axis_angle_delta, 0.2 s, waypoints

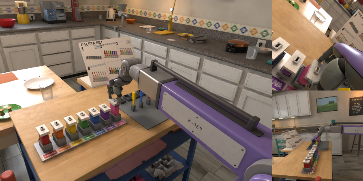R 728 -30 113, -1 -1 -100, 100 1 -1, 25, tips 15 16 122, 15 81 123, 7 32 70, -8 29 64, -17 31 56. Base. Camera 39 409 589, 68 -57 -46, -62 -78 4

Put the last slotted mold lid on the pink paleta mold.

position: -0.2 0.1 -0.6; rotation: -0.88 0.47 0.00 0.8; gripper: 1.0; thumb: 0.2 2.2 -0.5; index: 0.3 -2.1 -0.2; middle: 0.0 0.0 0.0; ring: 0.0 0.0 -0.1; little: 0.1 0.0 0.1
base: 0.0 0.0 0.0
